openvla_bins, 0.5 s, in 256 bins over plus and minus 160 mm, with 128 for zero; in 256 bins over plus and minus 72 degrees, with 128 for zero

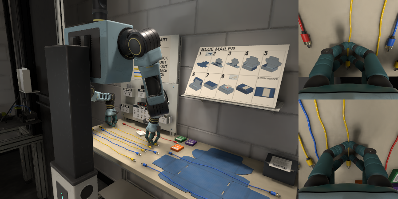R 16 267 1173, -9 96 27, 69 -13 71, 0, tips 19 -3 132, 19 7 133, -19 9 129, -19 -7 129. L -294 201 1454, 5 99 15, -67 14 -73, 0, tips 19 5 131, 19 -5 132, -19 -9 129, -19 7 129. Base. Camera 520, 2 -98 -21

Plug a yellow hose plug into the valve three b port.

128 114 125 128 128 128 0 128 122 132 128 136 134 128 135 133 128 120 133 129 100 122 128 128 128 0 128 135 132 128 118 136 128 118 134 128 138 134 128 128 128
